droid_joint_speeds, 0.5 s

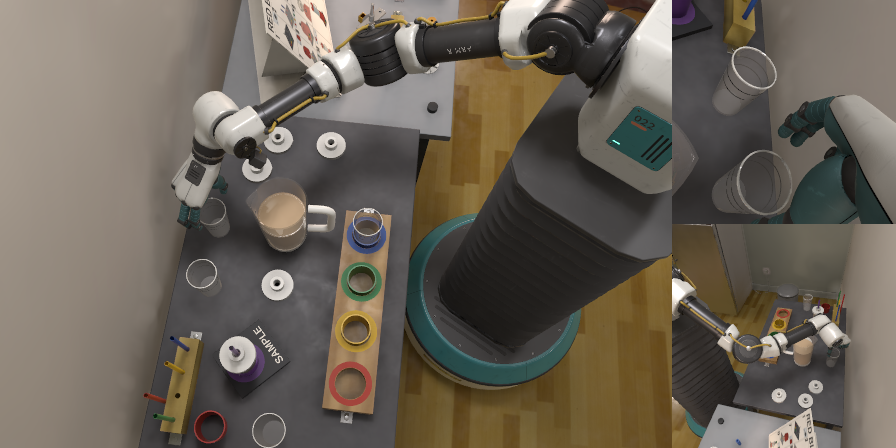R joints 13 54 69 65 -56 -23, 454 -603 127, 0 0 -100, 100 3 0, 76, tips 15 1 124, 24 92 125, 7 93 126, -10 40 66, -21 39 59. Torso joints 444. Base. Camera 682 -113 1275, -29 -21 -93, -59 80 0

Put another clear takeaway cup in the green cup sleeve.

[0.08, -0.12, -0.20, -0.04, 0.06, -0.17, 0.41, 0.000, 0.022, 0.000, 0.001, -0.025, 0.000, 0.000, -0.026, 0.000, 0.000, 0.000, 0.000, 0.000, 0.000, 0.000, 0.000, 0.000, 0.000, 0.000]
